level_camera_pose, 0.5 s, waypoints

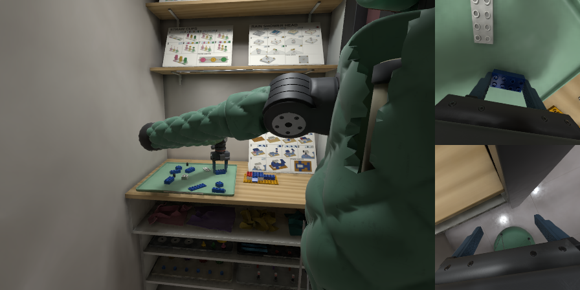R 586 448 780, 11 94 32, 95 0 -32, 110. L 17 449 1260, 0 100 0, 95 0 31, 63. Base. Camera 472, 0 22 98, 100 0 0
R646612445511594532595500468110 L504612565500600500595500531063 B500500500

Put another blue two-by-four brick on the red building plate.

L505605565500600500595500531052
